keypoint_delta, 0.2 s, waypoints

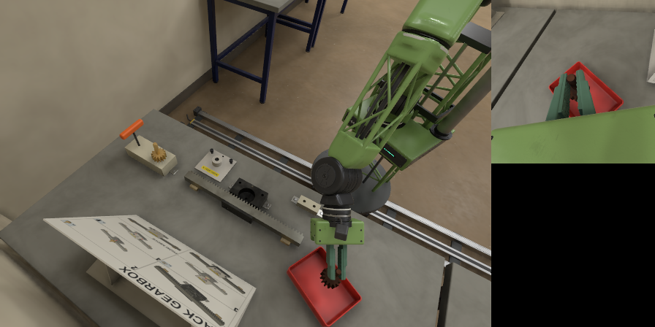R 237 640 139, 1 56 -83, -100 0 -1, 13. Base. Camera 763, 3 81 59, 100 -4 0

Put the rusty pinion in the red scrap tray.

R501509501486500500510500500 B500500500
